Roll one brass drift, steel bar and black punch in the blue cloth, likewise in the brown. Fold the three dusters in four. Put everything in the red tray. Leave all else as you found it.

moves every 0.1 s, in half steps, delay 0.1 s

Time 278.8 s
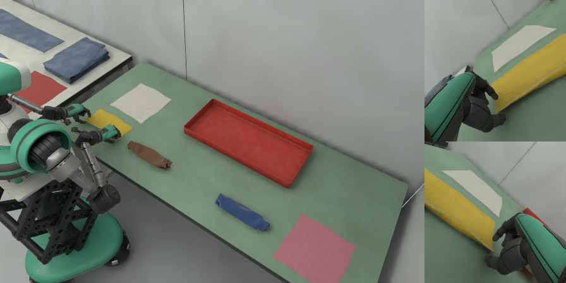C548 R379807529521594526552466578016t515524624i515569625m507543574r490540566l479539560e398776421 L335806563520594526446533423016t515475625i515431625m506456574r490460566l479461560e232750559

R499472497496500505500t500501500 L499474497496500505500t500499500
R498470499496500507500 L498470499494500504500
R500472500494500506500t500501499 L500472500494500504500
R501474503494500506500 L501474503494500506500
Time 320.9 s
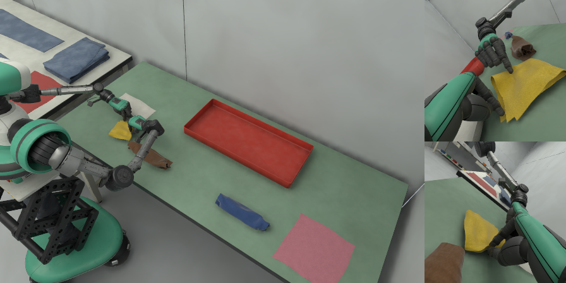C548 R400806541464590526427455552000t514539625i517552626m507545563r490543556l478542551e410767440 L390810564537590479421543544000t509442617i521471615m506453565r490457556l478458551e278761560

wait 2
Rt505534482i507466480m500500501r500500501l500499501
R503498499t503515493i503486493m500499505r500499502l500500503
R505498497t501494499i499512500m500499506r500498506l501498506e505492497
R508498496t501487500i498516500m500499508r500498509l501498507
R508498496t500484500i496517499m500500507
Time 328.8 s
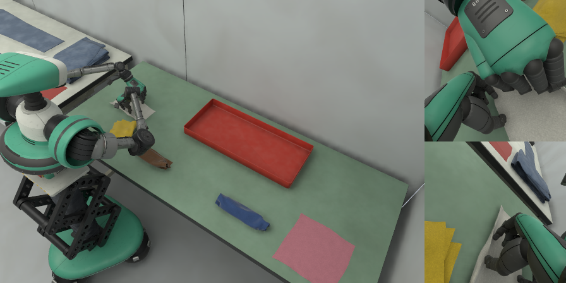C548 R385809582508599509420501561020t515522624i515571625m506543574r490540566l479539560e427763486 L400808604506599511419498559021t515478625i515429625m506456574r490460566l479461559e309746574

R500506500
hold
Rt501501500
Rt501503500i500499500 Lt500496500i500502500
Rt501505500i500496500 Lt500494500i500504500
Lt500494500
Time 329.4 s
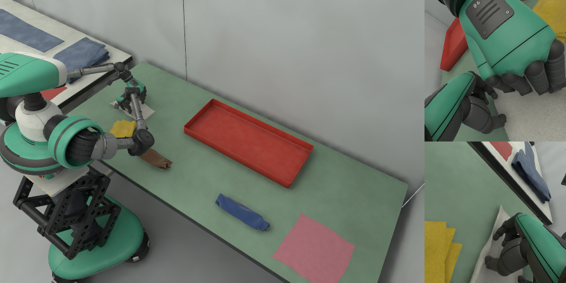C548 R385809582508599510420500561020t514522624i515571625m506543574r490540566l479539560e426763486 L400808604507599511419499559020t515477625i515429625m506456574r490460566l479461559e309746574

Rt501505500i500496500 Lt500494500i500505500
Ri500496500 Lt500495500i500505500
Rt501504500i500496500 Lt500495500i500505500
Rt501505500i500495500 Lt500494500i500505500
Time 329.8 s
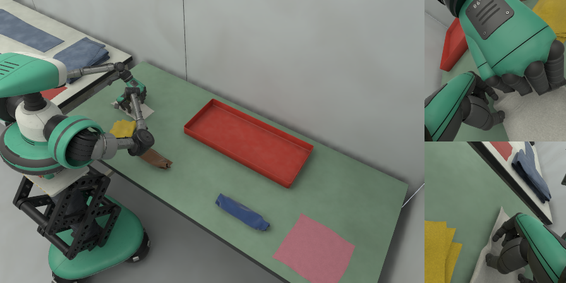C548 R385809582508599510420501561014t514526624i515567625m506543574r490540566l479539560e426763486 L400808604507599511419499559011t515470625i515433625m506456574r490460566l479461559e309746574

Ri500495500 Lt500494500i500506500
Rt501505500i501495500 Lt500494500i501506500
Rt501505500i501494500 Lt500494500i501506500
Rt501506500i501494500 Lt500494500i501506500
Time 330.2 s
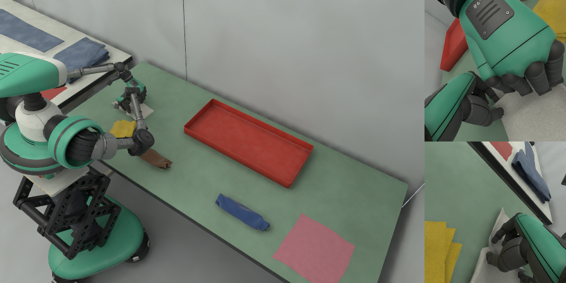C548 R385809582508599510420500561008t514530625i515563626m506543574r490540566l479539560e426763486 L400808604507599511419499559002t515464625i515439626m506456574r490460566l479461559e309746574

Rt501506500i501493500 Lt500493500i501507500
Rt501506500i501493500 Lt500492499i500502499
Rt501506499i501492499
Rt500507499i501491498 Lt502482493i503520493m500500499r500500499l500500499
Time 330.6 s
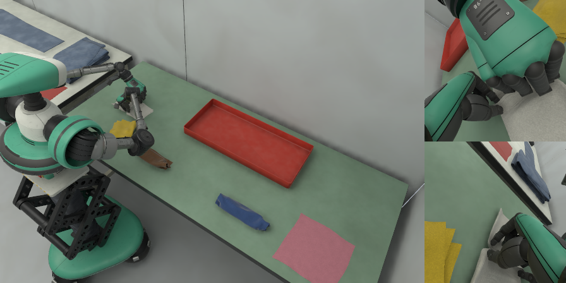C548 R384808582508599510420500561001t514534625i516558627m506543574r490540566l479539560e426763486 L400808604507599511419499559000t514461626i516442627m506456574r490460566l479461559e309746574

Rt500508499i501491497 Lt504470485i506533485m500500497r500500497l500500497
Rt502511497i502488496m500500499 Lt506460476i509542476
Rt504525490i505475489m500500497r500500498l500500498 Lm500500497r500500497l501499497
Rt506537481i508463479r500500497l501500497 Lm500500497r500500497
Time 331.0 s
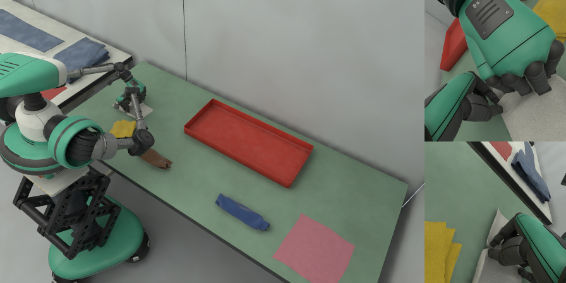C548 R385809582508599510420500561000t514537625i516553626m506543574r490540566l479539560e426763486 L400808604507599511419499559000t515460625i516445626m506456572r490460564l479461557e309746574

Rt507540478i509461476m500500497 Lm500500497r500500497l501499498
Rm500500497r500500497l501501497 Lm500500497r500500497l500500498
Rm500500497r500500497 Lm500500497r500500497l500500498
Rm500500497l500500498 Lm500500497l500500498
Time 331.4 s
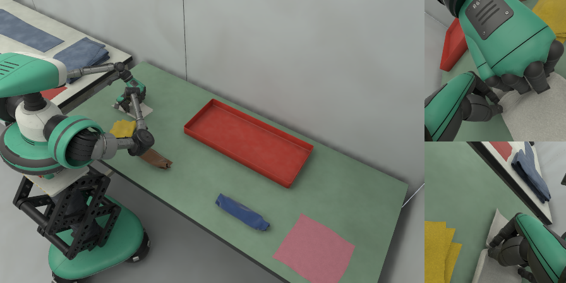C548 R385809582508599510420500561000t514538625i517551626m506543570r490540562l479539556e426763486 L400808604507599511420499559000t515460625i516445626m506456568r490460560l479459554e309746574

Ri509462475m500500497r500501497l500500498 Lm500500497r500499498l500499498
Rm500500497l500500498 Lm500500497
Rm500500497r500501497l500501498 Lm500499498l500499499
Rm500500497l500501498 Lr499499499
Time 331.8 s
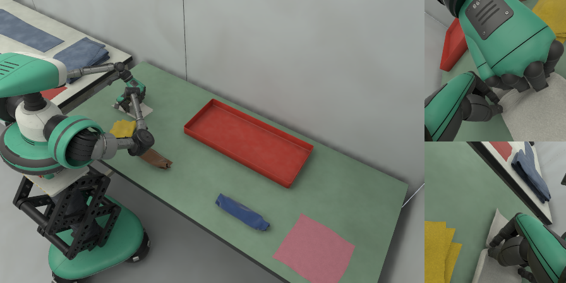C548 R385809582508599510420500561000t514538625i517551626m506543566r490541559l479540554e426763486 L400808604507599511420499559000t515460625i516445626m506456564r491459557l479459552e309746574

Rm500501498r500501498
Rl500501499 Lm500500499r500499499
Rm500501499r500501499l500501499 Lr500498499
Rr500501499
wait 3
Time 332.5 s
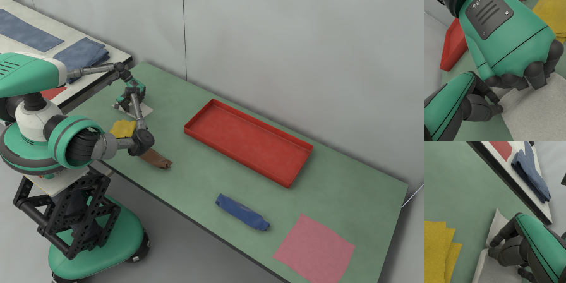C548 R385809582508599510420500561000t514538625i517551626m506545563r490543556l478542551e426763486 L400808604507599511420499559000t515460625i516445626m506455563r490457556l478458551e309746574

R500500500 L497502501
R498492499 L497494501
R496480501 L497482503
R495468503 L495470503
R492460504 L495460503
